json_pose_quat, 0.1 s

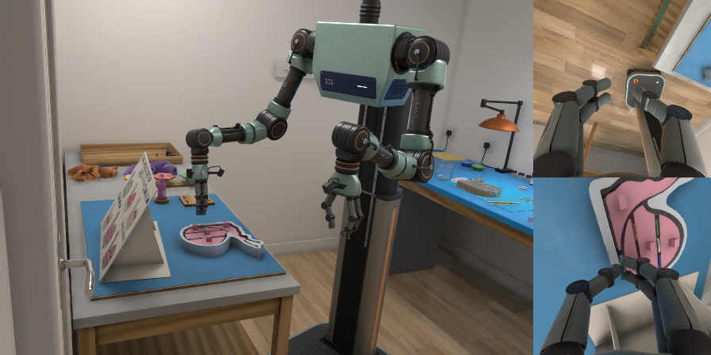R 480 -282 112, 9 25 -96, 49 83 26, 0, tips 0 -8 145, 12 9 146, -12 8 146. L 444 281 235, 0 0 -100, 0 -100 0, 30, tips 0 24 146, 12 -23 147, -12 -23 147. Base. Camera 1369 973 691, -66 -70 -29, -74 67 8
{"right": {"position": [0.480, -0.282, 0.112], "rotation": [0.011, 0.257, 0.957, 0.135], "gripper": 0.000, "thumb": [0.000, -0.008, 0.145], "index": [0.012, 0.009, 0.146], "middle": [-0.012, 0.008, 0.146]}, "left": {"position": [0.444, 0.281, 0.235], "rotation": [0.000, -1.000, 0.000, 0.001], "gripper": 0.030, "thumb": [0.000, 0.024, 0.146], "index": [0.012, -0.023, 0.147], "middle": [-0.012, -0.023, 0.147]}, "base": [0.000, 0.000, 0.000]}

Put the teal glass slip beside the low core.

{"right": {"position": [0.496, -0.248, 0.101], "rotation": [0.023, 0.186, 0.970, 0.152], "thumb": [0.000, 0.002, 0.141], "index": [0.012, 0.001, 0.143], "middle": [-0.012, 0.000, 0.143]}, "left": {"thumb": [0.000, 0.025, 0.146]}}
